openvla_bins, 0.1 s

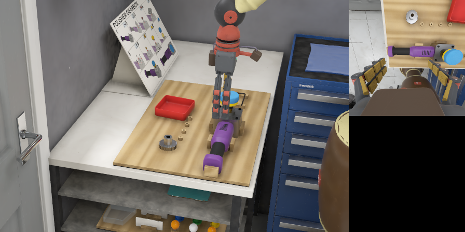R 138 -27 1647, -2 88 48, 19 -46 87, 122. Base. Camera 943, 2 -88 -48

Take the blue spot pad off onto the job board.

132 117 144 128 128 128 159 128 128 128
